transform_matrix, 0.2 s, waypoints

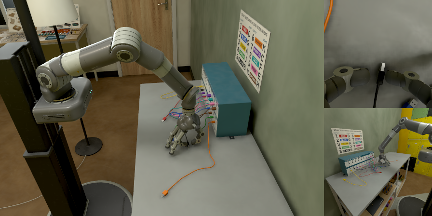R 637 -46 13, 0 -18 -98, -96 -27 5, 21, tips 0 -23 158, 30 105 171, 0 20 160, -30 105 171. Base. Camera 510 -1015 893, 0 83 -55, 100 -4 -5
matrix: 0.275 -0.961 -0.002 0.637 -0.946 -0.271 -0.178 -0.046 0.171 0.051 -0.984 0.013; gripper: 0.021; thumb: 0.000 -0.023 0.158; index: 0.030 0.105 0.171; middle: 0.000 0.020 0.160; ring: -0.030 0.105 0.171
base: 0.000 0.000 0.000

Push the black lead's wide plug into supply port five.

matrix: 0.275 -0.962 0.000 0.637 -0.946 -0.270 -0.178 -0.046 0.171 0.049 -0.984 0.013; gripper: 0.020; index: 0.030 0.104 0.171; ring: -0.030 0.104 0.171
